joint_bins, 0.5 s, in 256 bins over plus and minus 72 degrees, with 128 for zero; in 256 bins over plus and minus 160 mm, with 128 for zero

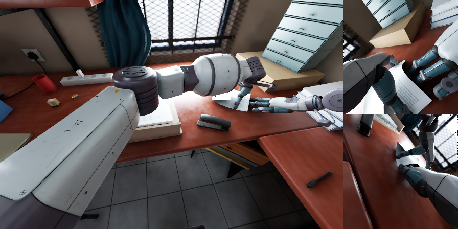R joints 111 104 -93 114 99 -32 -33, 557 -589 -17, 13 -11 -98, 84 53 5, 34, tips 73 128 92, 38 177 120, 6 189 127. L joints 118 -17 -92 66 56 -59 47, 696 -496 7, 1 -1 -100, -72 70 -1, 119, tips 22 30 142, 30 -142 145, 6 -147 143. Torso joints 272. Camera 256 -12 458, 65 -12 -75, -17 -98 0

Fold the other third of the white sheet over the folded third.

127 126 129 128 125 128 132 75 128 128 128 128 128 128 128 129 127 128 128 128 128 128 128 128 255 128 128 128 128 128 129 128 128 129 128
